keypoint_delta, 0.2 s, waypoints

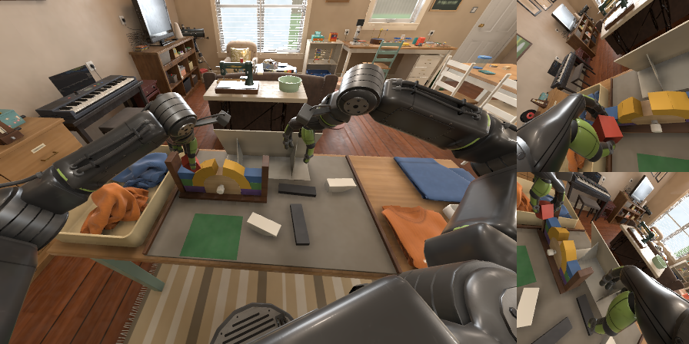R 112 310 393, 1 100 -1, -50 1 87, 63, tips 15 8 124, 24 85 126, 6 86 126, -10 40 66, -21 40 59. L -209 354 408, -9 99 -4, 40 0 -92, 40, tips 15 -18 124, 23 -73 125, 6 -73 125, -10 -42 56, -22 -41 51. Base. Head -20 45. Camera 1386, 0 71 71, 100 0 0

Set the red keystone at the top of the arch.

R500500500503500496498500504t499499500i500500500m500500500l500501500 L549504529447492508474492486t502482496i499509498m499509497r500500501l501501501 B500500500
